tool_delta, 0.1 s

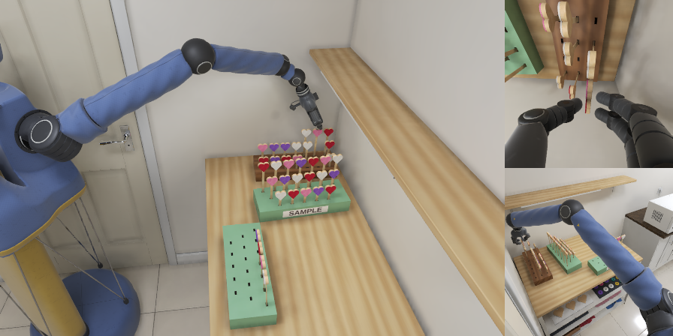R 314 876 1485, 46 89 3, -8 1 100, 22, tips 0 -23 177, 15 22 178, -15 22 178. Base. Camera 1119, 0 61 79, 100 0 0

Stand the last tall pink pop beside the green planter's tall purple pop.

R502501503500500500501t500500500i500499500m500500500 B500500500
